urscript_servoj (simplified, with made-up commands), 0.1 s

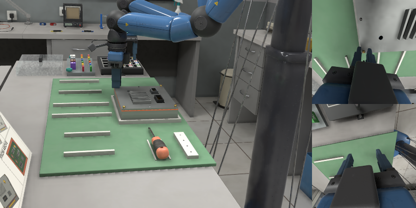R joints 23 3 104 0 -107 67, 419 -363 969, 0 0 -100, -100 0 0, 71. L joints -38 26 65 0 -91 -157, 483 -100 932, 0 0 -100, 26 97 0, 19. Torso joints 832. Base. Camera 637 1238 1342, -21 -92 -34, -98 20 5
right: servoj([0.4094, 0.0483, 1.8183, -0.0006, -1.8653, 1.1615])
right: rq_move(63)
left: servoj([-0.6648, 0.4604, 1.1264, 0.0004, -1.5902, -2.7372])
left: rq_move(204)
set_torso([0.832])
set_base([0.000, 0.000, 0.0000])

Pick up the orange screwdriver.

right: servoj([0.4088, 0.0475, 1.8200, -0.0008, -1.8659, 1.1620])
left: servoj([-0.6518, 0.4318, 1.2239, 0.0007, -1.6585, -2.7011])
left: rq_move(96)
set_base([0.000, 0.000, 0.0003])
